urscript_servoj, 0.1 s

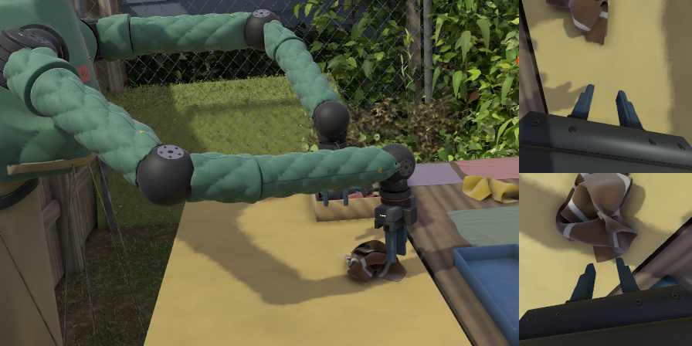R joints 60 42 -67 73 68 -85 -117, 914 -388 60, 0 0 -100, 59 81 0, 35. L joints 91 4 -113 79 95 -67 -22, 795 -190 127, 0 0 -100, -99 10 0, 38. Torso joints 784. Base. Camera 710 -1861 679, -6 96 -27, 100 4 -8
servoj([1.0505, 0.7347, -1.1746, 1.2710, 1.1925, -1.4845, -2.0385]) # right
rq_move(174) # right
servoj([1.5967, 0.0683, -1.9797, 1.3739, 1.6664, -1.1737, -0.3887]) # left
rq_move(167) # left
set_torso([0.784])
set_base([0.000, 0.000, 0.0000])

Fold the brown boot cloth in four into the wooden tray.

servoj([1.0525, 0.7328, -1.1876, 1.2635, 1.1968, -1.4723, -2.0381]) # right
servoj([1.5944, 0.0675, -1.9807, 1.3717, 1.6654, -1.1724, -0.3895]) # left
set_torso([0.786])
set_base([0.000, 0.000, -0.0002])
